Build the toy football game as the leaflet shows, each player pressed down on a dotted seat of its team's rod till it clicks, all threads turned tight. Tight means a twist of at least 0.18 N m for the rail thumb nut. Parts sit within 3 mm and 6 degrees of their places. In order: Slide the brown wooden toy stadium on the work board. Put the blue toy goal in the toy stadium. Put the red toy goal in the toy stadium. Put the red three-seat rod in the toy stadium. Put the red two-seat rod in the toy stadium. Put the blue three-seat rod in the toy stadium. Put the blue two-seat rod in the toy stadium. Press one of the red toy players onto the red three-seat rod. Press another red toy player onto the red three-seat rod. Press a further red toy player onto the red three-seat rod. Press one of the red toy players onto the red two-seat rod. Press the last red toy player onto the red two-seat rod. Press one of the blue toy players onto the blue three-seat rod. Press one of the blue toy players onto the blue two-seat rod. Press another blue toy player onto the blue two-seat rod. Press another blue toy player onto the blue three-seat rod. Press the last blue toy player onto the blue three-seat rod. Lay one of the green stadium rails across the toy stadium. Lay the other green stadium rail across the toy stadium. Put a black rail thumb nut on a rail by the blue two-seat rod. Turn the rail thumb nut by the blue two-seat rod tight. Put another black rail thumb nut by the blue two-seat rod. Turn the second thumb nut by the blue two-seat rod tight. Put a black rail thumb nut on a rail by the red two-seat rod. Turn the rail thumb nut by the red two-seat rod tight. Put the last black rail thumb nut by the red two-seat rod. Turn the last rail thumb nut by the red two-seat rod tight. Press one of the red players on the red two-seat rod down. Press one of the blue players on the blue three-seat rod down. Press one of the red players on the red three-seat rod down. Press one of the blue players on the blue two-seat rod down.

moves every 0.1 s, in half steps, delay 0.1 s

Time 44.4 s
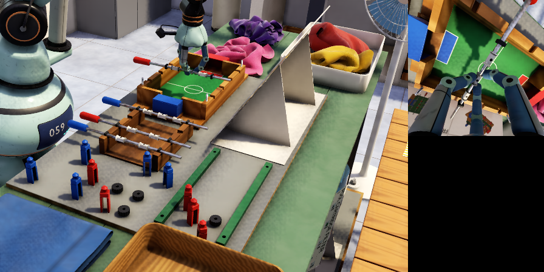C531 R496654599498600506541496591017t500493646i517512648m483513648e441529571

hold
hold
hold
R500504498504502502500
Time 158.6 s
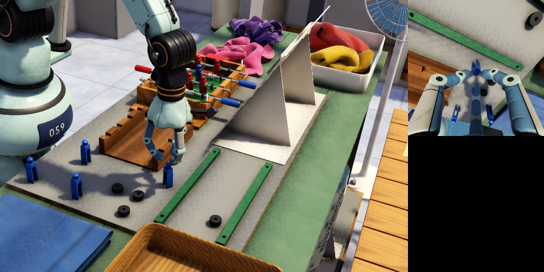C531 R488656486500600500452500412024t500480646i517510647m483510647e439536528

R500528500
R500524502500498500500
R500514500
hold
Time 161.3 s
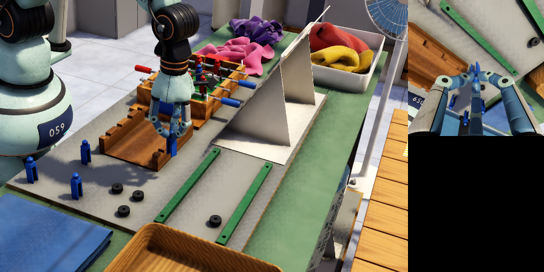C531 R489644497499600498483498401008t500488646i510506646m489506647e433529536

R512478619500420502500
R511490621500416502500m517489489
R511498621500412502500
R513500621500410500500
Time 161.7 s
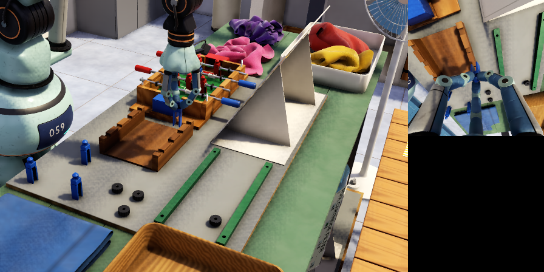C531 R491639522499600497541497409008t500488646i510506646m489506647e428523548

R513500623500410500500
R511502623500412500500
R513502621500416498500
R513502621500422498500
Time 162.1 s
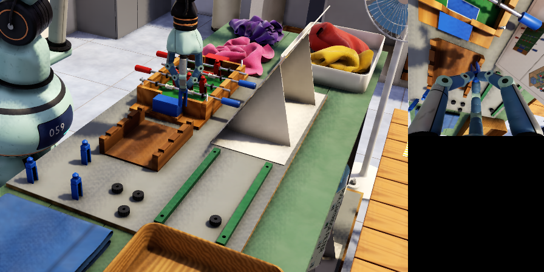C531 R494639552503600495592496461008t500488646i510506646m489506647e426521557

R514502619500428500500
R512506615502438500500
R511510603502450500500
R509518577502466498500
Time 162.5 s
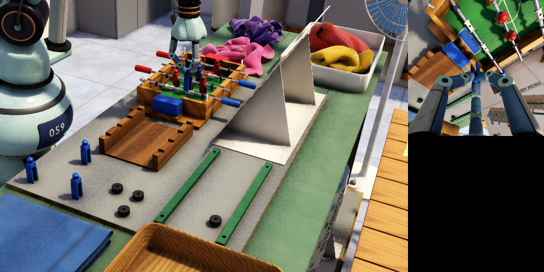C531 R496640573504600496600496502008t500488646i510506646m489506647e427521561

R507526547502482498500
R503518520
R502508506502498500500
hold
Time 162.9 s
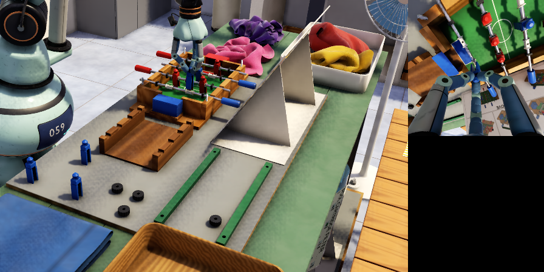C531 R497644582505600497599495515008t500488646i510506646m489506647e431523565

hold
R500502498500502498500
R500506498
R500512498500500498500
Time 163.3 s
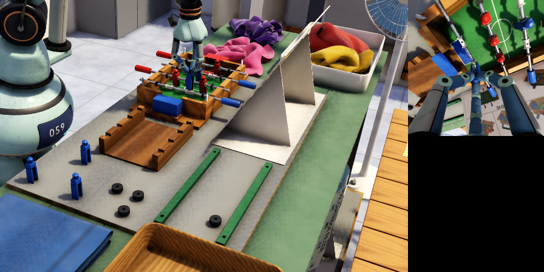C531 R497644582506600498599494514008t500488646i510506646m489506647e431523565

R500520500
R500526500
R500530500
R502530500
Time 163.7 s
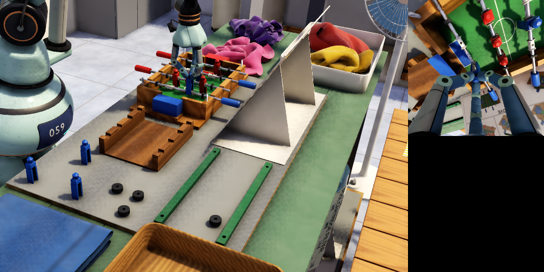C531 R497650582507600498599494515008t500488646i510506646m489506647e435525566

R500530500
R500524500
R500518500
R500516500
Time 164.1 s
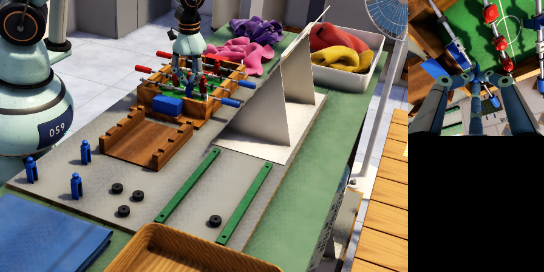C531 R498655582507600498599494515008t500488646i510506646m489506647e438527566

R500514500
R500510500
Ri487493492m517488488
R500502500
R500498500
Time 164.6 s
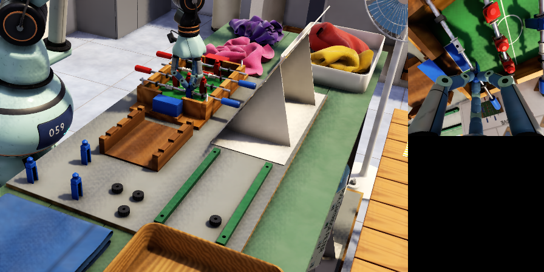C531 R498656582507600498599493515008t500488646i510505646m489506647e439528566

R500496500
R500492500
hold
hold
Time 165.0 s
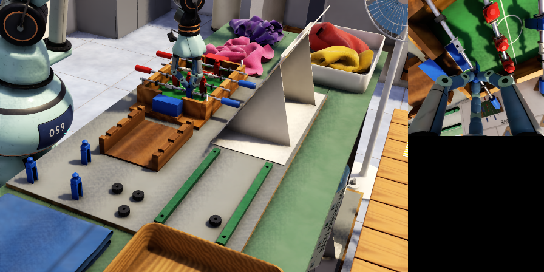C531 R498656582507600498599494515008t500488646i510506646m489506647e438527566

hold
R498504500500504500500
R498508500500506500500
R498506502
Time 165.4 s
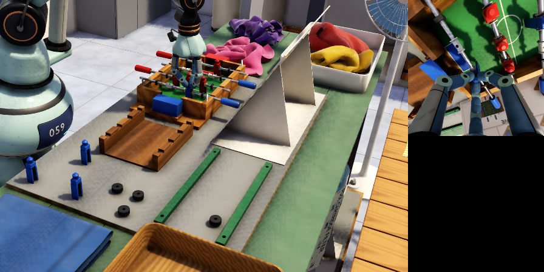C531 R497656582506600498599494512008t500488646i510505646m489506647e439527566

hold
R500502500500502500500
hold
hold
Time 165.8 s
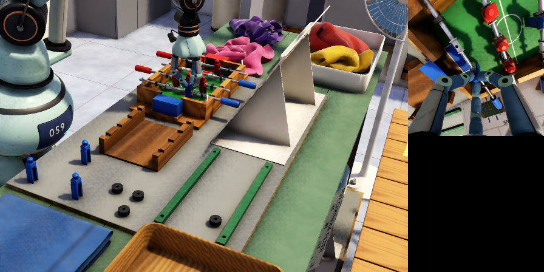C531 R497656582507600498599494511008t500488646i510505646m489506647e439527566

Rt499509496i490496495m513490492
Rt500503499i496498499m504497498
Rt500499500i501501500m499501500
Rt500497500i503502500m497502500
R500502500t500495500i504502500m496502500
Rt500496500i503502500
Rt500497500i502501500m498501500
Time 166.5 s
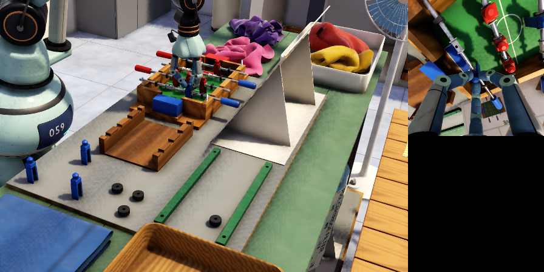C531 R497656582506600498599494511014t500485646i513507646m487508647e439527566

Rt500499500i501501500m498501500
Ri501501500
hold
Ri501501500
hold
Rt500499500
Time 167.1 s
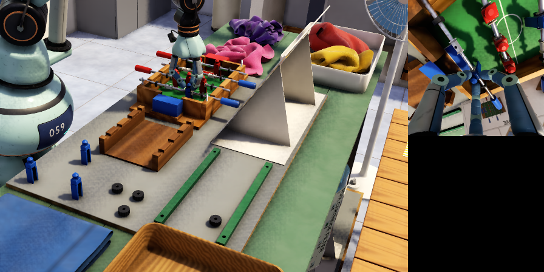C531 R497656582507600498599494511021t500482646i516509646m484509647e439527567

R500496500t500498500i502501500m499501499
R498474498
R493454491
R467460460m499500500
R441478426
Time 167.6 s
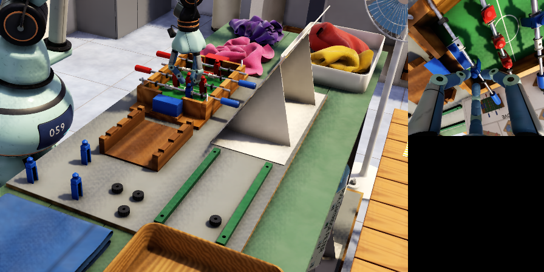C531 R497651581507600498599494511024t500480646i517510646m483510646e435525565

R426490407500500502500
R423496400500500504500
R421500398500500504500
R421500400500500504500
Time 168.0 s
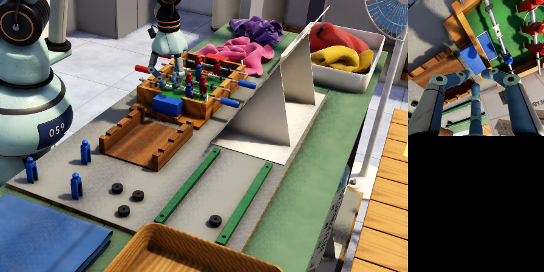C531 R480648560506600498599495511024t500480646i517510646m483510646e419518557

R419500400500500506500
R419500398500500506500
R421502398500500506500
R421502400
